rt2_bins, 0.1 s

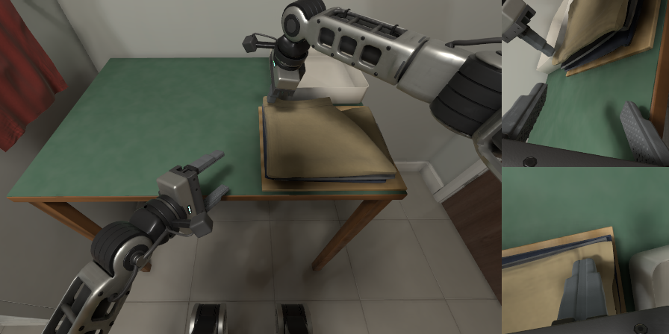R 614 -55 865, 25 19 -95, 96 3 26, 0. L 380 64 850, 80 -55 -26, -34 -5 -94, 75. Base. Head 0 53. Camera 115 0 1219, 61 0 -79, 0 -100 0

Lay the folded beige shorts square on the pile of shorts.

0 130 128 125 129 123 128 255 128 128 128 128 128 128 81 128 128 128 128 128
